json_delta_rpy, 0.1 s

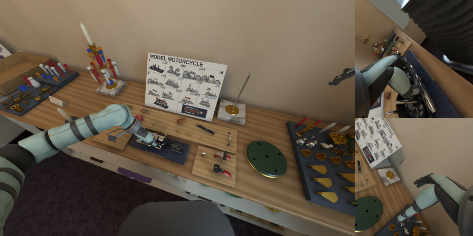R 377 -456 1148, 0 0 -100, 100 0 0, 81, tips 13 -10 103, 18 89 104, 3 90 105. L 413 111 829, 8 -2 -100, 37 93 1, 7, tips 14 -25 91, 15 -51 92, 5 -37 53. Base. Head -2 44. Camera 139 -4 1363, 62 -2 -78, -3 -100 0

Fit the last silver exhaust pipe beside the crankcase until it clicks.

{"left": {"position": {"x": -0.1, "y": 0.0, "z": -3.0}, "grip": 0.00}}
